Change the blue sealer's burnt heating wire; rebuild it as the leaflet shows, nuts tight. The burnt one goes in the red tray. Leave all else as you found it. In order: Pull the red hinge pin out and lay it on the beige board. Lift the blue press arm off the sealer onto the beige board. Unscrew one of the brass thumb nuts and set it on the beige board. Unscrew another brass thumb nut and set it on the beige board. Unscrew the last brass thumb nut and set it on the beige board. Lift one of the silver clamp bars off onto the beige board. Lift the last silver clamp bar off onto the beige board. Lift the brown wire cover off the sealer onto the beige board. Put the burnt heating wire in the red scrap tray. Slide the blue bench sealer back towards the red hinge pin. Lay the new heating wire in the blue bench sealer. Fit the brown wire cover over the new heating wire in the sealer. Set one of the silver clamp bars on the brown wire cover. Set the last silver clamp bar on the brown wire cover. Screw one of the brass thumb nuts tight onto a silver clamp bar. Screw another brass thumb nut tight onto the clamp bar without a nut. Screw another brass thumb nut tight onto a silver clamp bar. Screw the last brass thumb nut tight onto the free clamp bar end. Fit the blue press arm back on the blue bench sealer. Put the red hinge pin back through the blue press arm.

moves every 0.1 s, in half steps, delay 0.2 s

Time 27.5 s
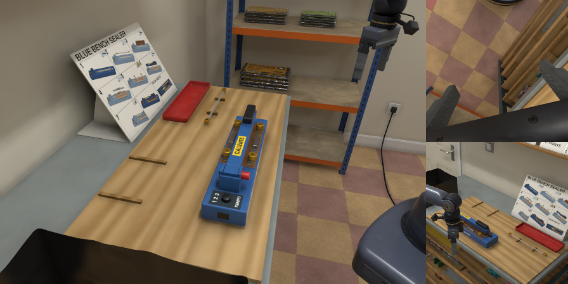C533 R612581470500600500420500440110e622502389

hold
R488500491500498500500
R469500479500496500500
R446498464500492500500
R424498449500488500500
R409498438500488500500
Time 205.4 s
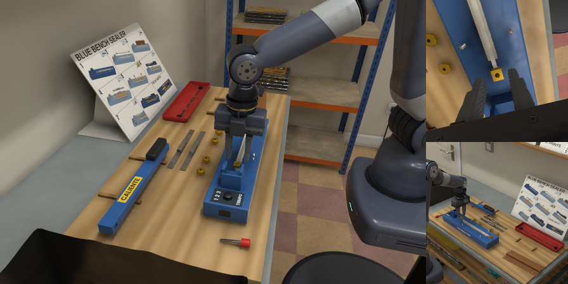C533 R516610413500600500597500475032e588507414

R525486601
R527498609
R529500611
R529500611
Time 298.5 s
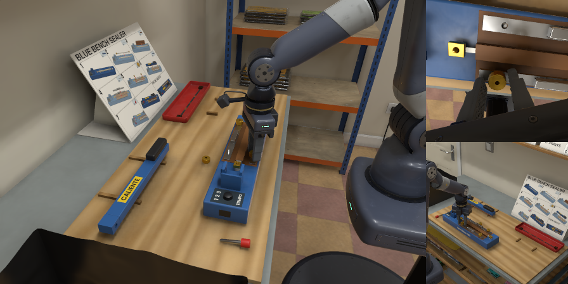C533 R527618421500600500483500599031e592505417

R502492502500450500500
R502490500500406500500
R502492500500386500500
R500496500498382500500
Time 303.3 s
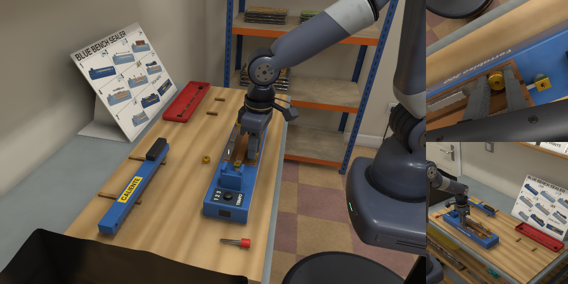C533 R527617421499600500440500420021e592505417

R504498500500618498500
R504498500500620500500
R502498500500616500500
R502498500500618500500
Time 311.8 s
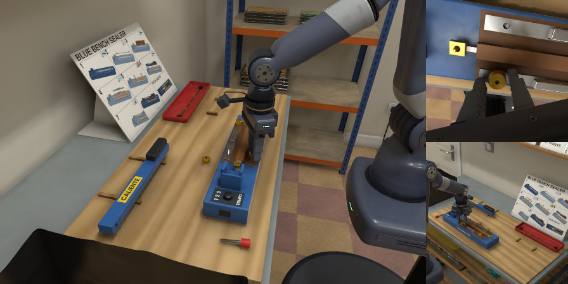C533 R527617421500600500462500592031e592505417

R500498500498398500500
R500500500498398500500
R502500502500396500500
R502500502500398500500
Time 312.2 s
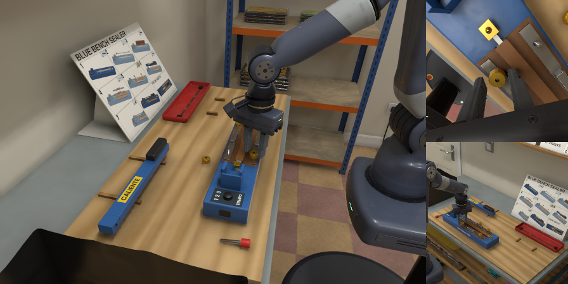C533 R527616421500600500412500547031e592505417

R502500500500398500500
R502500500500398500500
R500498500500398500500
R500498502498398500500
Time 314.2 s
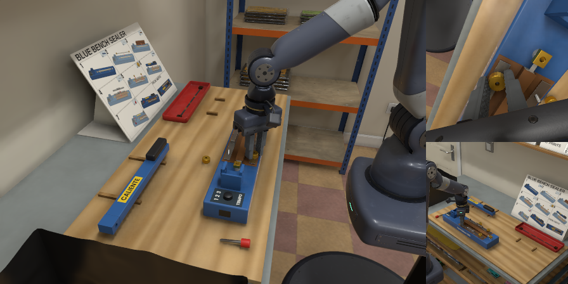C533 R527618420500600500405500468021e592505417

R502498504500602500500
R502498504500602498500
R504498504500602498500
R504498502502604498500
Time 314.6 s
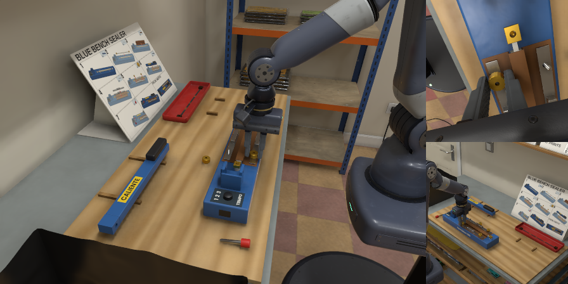C533 R527618420500600500410500543021e591505417

R504498502502606498500
R504498502500604500500
R502498502500582500500
R502498500500540500500
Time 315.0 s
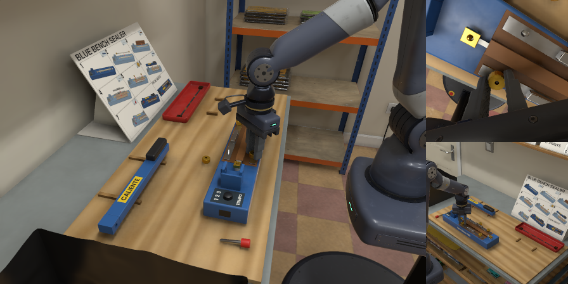C533 R527618421500600500466500594022e592505417

hold
hold
R500498500500502500512
hold
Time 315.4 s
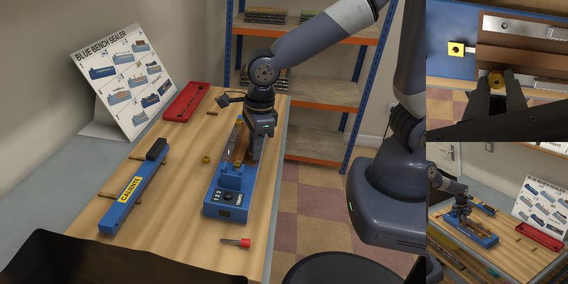C533 R527618421500600500483500598023e592505417

hold
R502500502
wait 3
R500478502500488500500
R496460502500472500500
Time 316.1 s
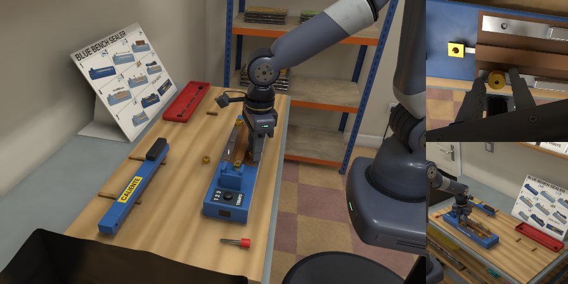C533 R527618421500600500483500599033e591505417

R482464509500438500500
R465480516500404500500
R455492520498390500500
R453498522498388500500
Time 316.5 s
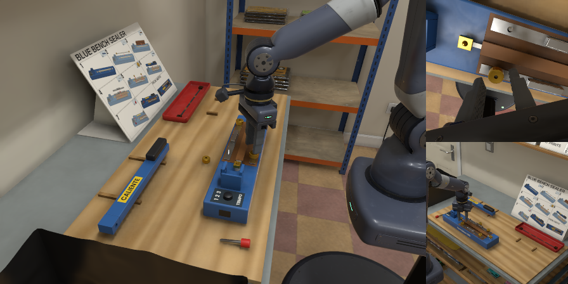C533 R524611422500600500450500587033e592505417

R453498522500386502500
R453498520500386502500
R453500520500388500500
R453504520500388500500
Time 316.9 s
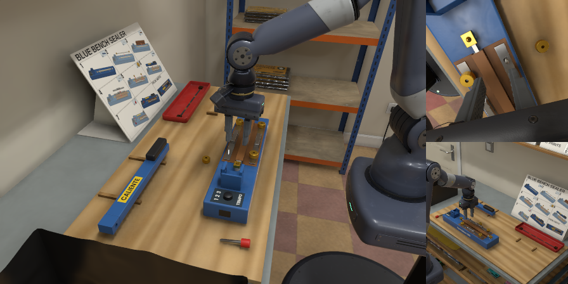C533 R512610427500600500400500508033e584508419

R455510520500386500500
R457514520500386500500
R461522520500386500500
R469532515498394502500
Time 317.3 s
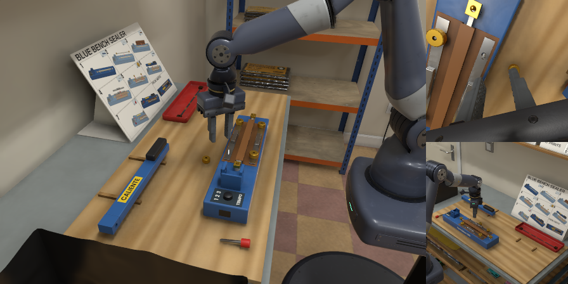C533 R503612431500600500422501437033e575514421

R478538509498422502500
R490536506500452500500
R496522504502476500500
hold
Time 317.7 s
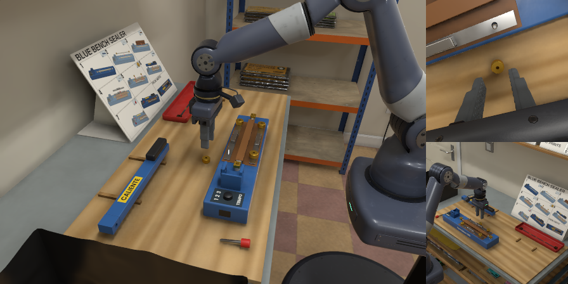C533 R496620434500600500479500402033e568519423

R502498500500500502500
hold
hold
R502514500
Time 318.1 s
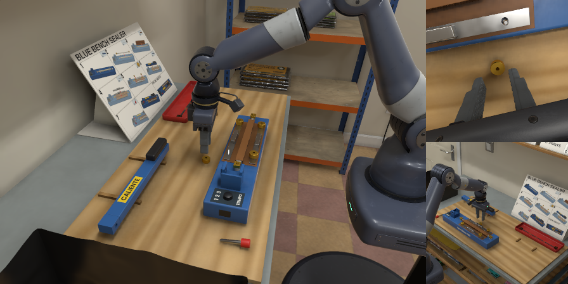C533 R496621434500600500486500401033e567519423

R502528500
R502534500
R502532500
R504528500
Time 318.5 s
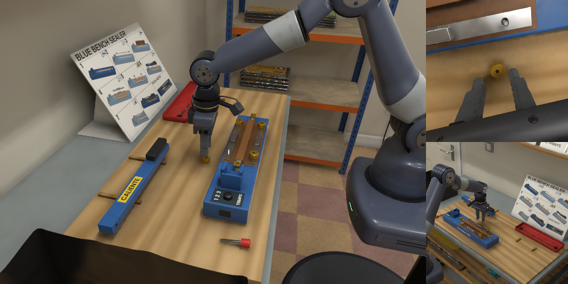C533 R496625434500600500485500401033e565521423

R502520500
R502510502
hold
hold
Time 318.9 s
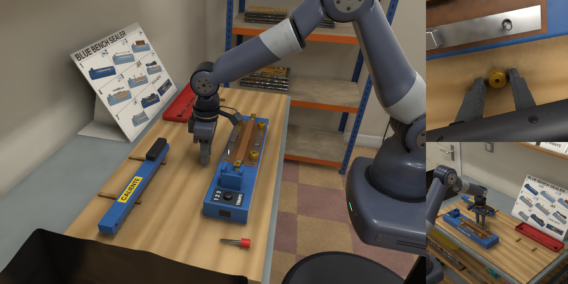C533 R496631434500600500485500401033e563522424

R502498500500500500478
hold
hold
hold
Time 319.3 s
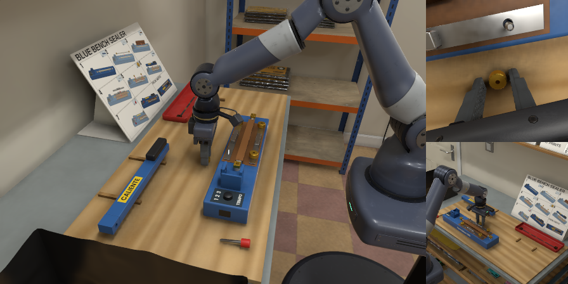C533 R496631434500600500485500401027e563522424

hold
hold
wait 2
R502482500500494500500
R502466500500480500500
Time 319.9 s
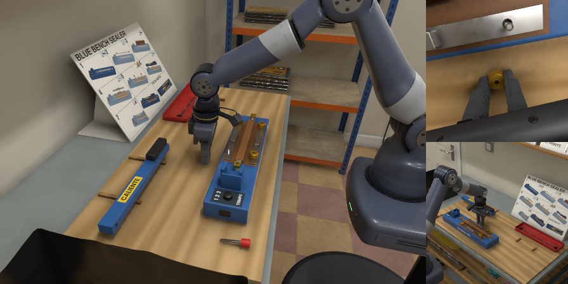C533 R496631434500600500485500401021e563522424

R502460500500446500500
R502460502498412500500
R504462500498398500500
R506462498500394500500
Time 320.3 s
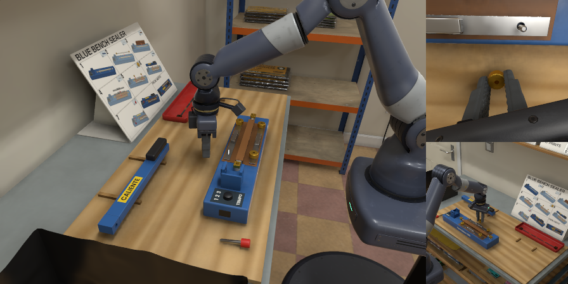C533 R496624434500600500524500403021e566520423

R508462496500394500500
R512464495500394500500
R516468493500394500500
R522470489500394500500
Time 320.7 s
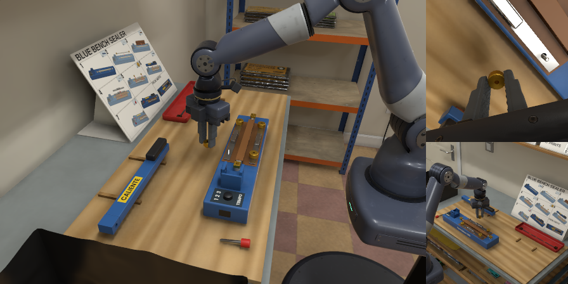C533 R497616433500600500587500450021e570516422

R525474487500396500500
R527480485500394500500
R531486483498394500500
R531488483498394500500
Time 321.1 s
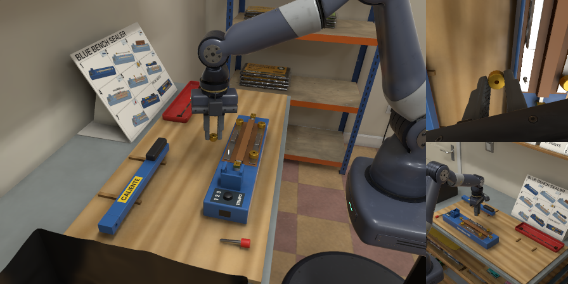C533 R502611430500600500596500528021e576512421

R533492484500394500500
R531498485500400500500
R525512487498430500500
R516520491498462500500
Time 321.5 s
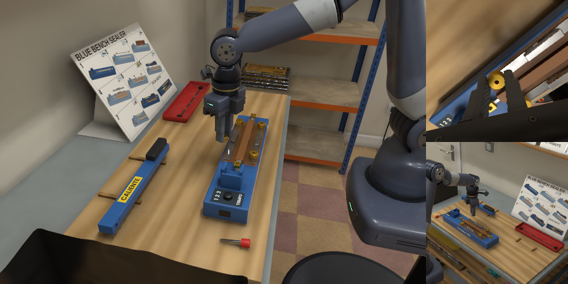C533 R509609426500600500547500588021e582509419

R508514498500484500500
R504504500
hold
hold
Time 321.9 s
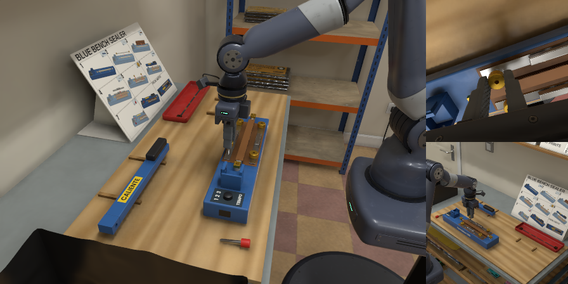C533 R511612425500600500531500595021e582509419

R502508500
R502518500
R500522502
R500518502
R502510500
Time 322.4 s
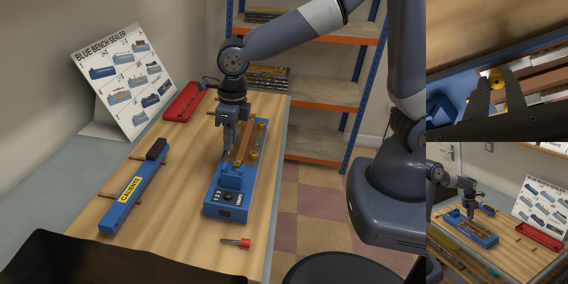C533 R511615425501600500531500595021e580510419

hold
hold
R502500502500550500500
R502500502500600500500
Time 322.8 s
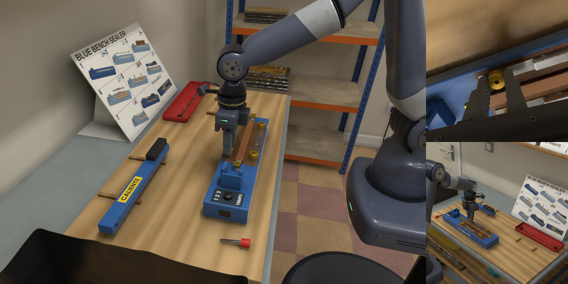C533 R511617425500600500531500595021e580510419

R502500502500616500500
R502500502500616500500
R502500502502618500500
R502500502502618500500
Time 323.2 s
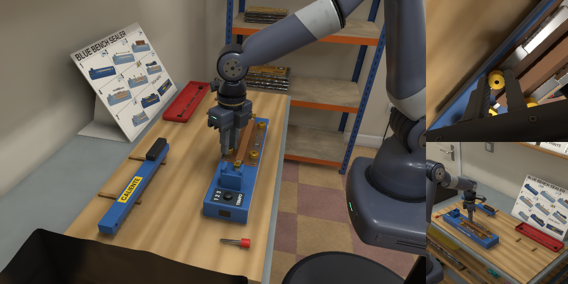C533 R511617425500600500590500543021e580510419

R502500502500616500500
R502500502500616500500
R504500502500618500500
R504500502500618500500
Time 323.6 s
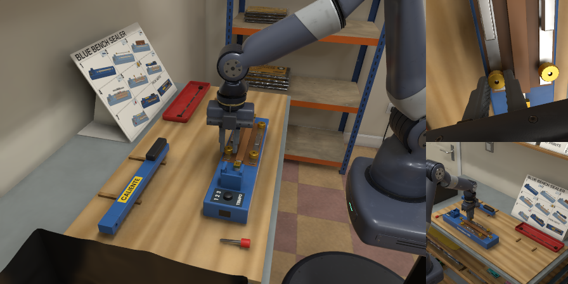C533 R511617425500600500594500467021e580510419

R504500502500618498500
R504500502500618498500
R504500502500618500500
R504500502500618500500
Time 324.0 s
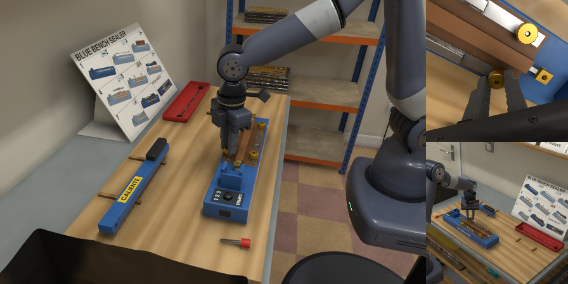C533 R511617425500600500533500406021e580510419

R504500502500618498500
R504500500500620498500
R504500500500618500500
R504500500500618500500
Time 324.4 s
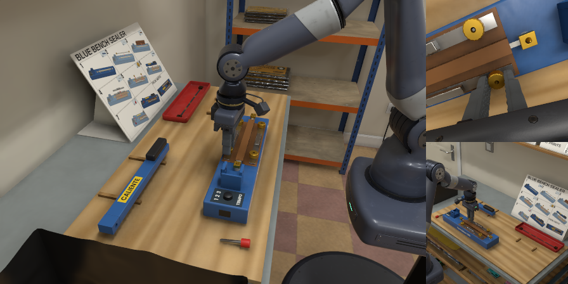C533 R511617425500600500447500415021e580510419

R504500500500616500500
R504500500500618500500
R504500500500618500500
R504500500500620500500
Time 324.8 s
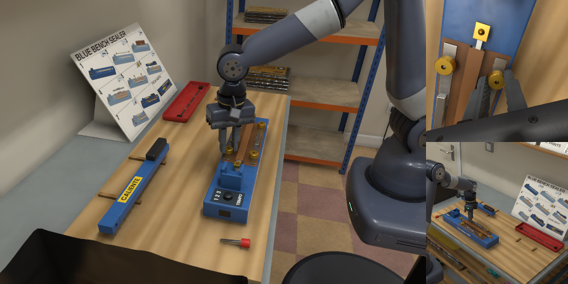C533 R511617425500600500401500489021e580510419

R502500500500618500500
R502500500500618500500
R502500500500618500500
R502500500500610500500
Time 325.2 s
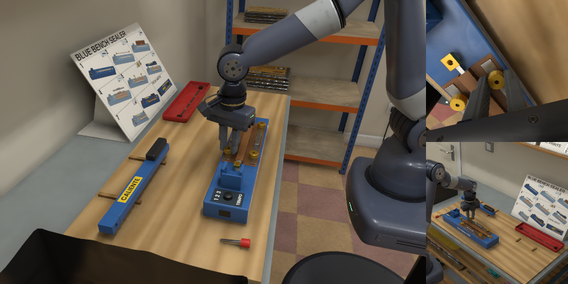C533 R511617425500600500429500571021e580510419

R502500500500568500500
hold
hold
R502500500500500500500
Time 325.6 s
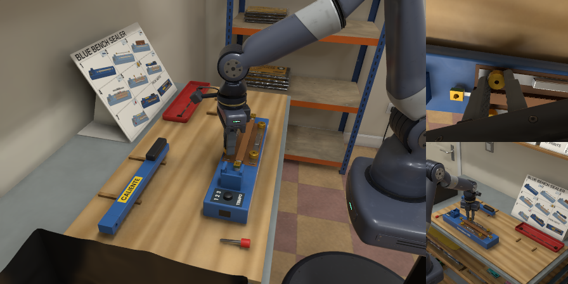C533 R511617425500600500486500599021e580510419

hold
R502500500500500500510
hold
hold
R500500502
